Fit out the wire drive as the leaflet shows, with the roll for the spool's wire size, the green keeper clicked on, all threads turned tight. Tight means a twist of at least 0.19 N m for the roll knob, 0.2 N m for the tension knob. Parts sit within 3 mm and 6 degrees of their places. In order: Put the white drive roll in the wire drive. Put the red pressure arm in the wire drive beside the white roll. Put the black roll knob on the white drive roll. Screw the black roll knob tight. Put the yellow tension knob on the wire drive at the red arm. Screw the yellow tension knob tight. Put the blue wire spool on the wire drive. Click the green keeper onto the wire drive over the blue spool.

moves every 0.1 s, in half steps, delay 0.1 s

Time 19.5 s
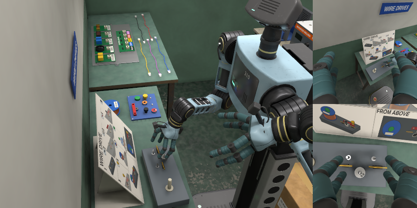C539 R510739473459590487471500596082t519450632i519548632m481548632r481452632e583715531 L546638386420551530530490595112t519566631i519434631m481434631r481566631e627676363

R456486620
R450490630500504500500e489500560
R449492634500506500500e488498561
R445494636e486496560
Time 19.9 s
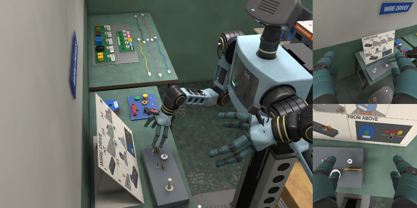C539 R502737493459590488473501596111t519436631i519563631m481563631r481436631e583716539 L546638386420551531530490595112t519566631i519434631m481434631r481566631e627676363

R447496638503506500500e487492557
R447498638503506500500e487490557
R448500637501506502500e484488554
R448502637501506502500
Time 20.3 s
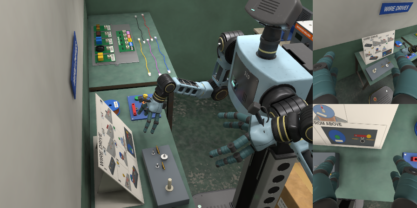C539 R493737515459591489476500597111t519436631i519563631m481564631r481436631e580715548 L546638386420551531530490595112t519566631i519434631m481434631r481566631e627676363

R448502637501506502500
R448506639501508502500
R447508638
R448514637500506500500
